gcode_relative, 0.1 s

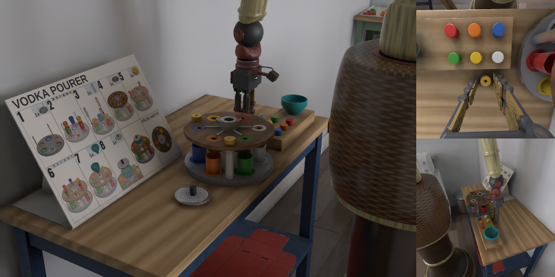R 473 -183 851, -1 1 -100, 13 99 1, 40. Camera 37 1176 1448, 35 -84 -41, -93 -38 -1

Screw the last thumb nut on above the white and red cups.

G91 G1 X0.3 Y-0.2 Z-0.3 A0.0 B0.0 C0.0 S23.1
